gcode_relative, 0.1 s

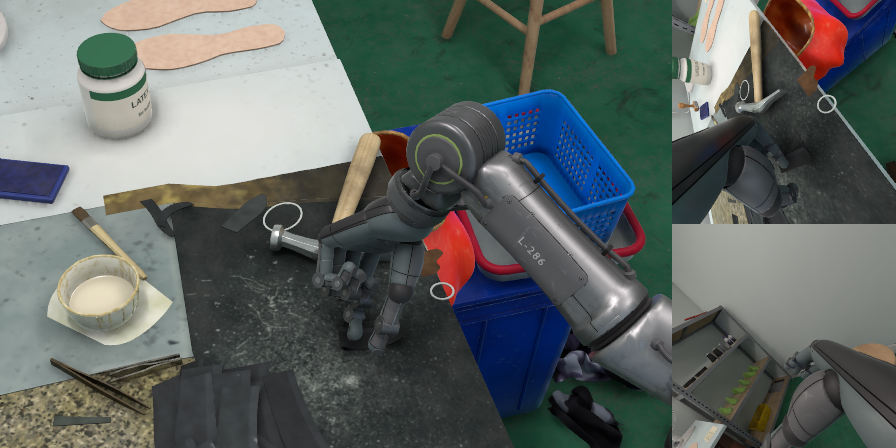R 613 -583 959, 63 73 -27, 76 -66 -1, 114, tips 18 -13 147, 25 124 148, 5 125 149, -15 125 145, -33 123 122. L 604 613 780, -14 61 -78, -80 39 45, 14, tips 18 -33 148, 18 -78 149, 8 -52 88, -12 -48 79, -26 -47 71. Camera 277 1227 1665, 35 -60 -72, -86 -50 -1

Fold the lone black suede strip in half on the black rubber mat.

T2 G91 G1 X-0.2 Y0.7 Z10.4 A0.0 B0.0 C0.0 S13.8
